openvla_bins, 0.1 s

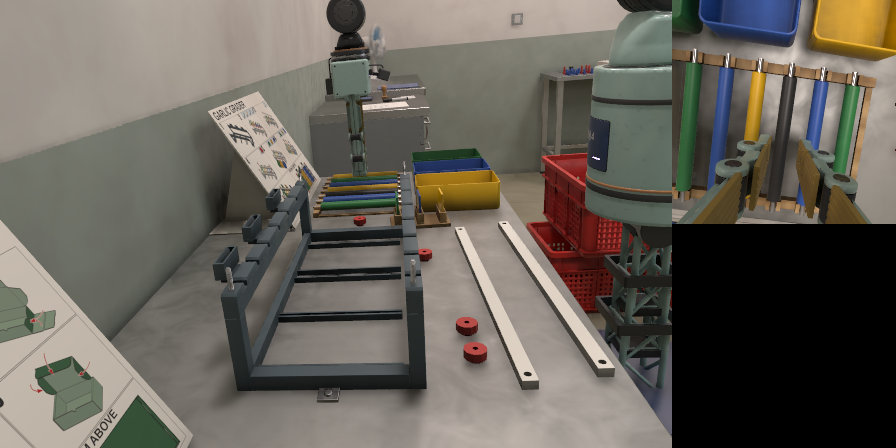R 57 -145 1270, 10 95 31, -11 31 -94, 31. Base. Camera 372, -9 -94 -32

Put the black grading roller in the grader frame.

128 129 129 128 128 128 45 128 128 128
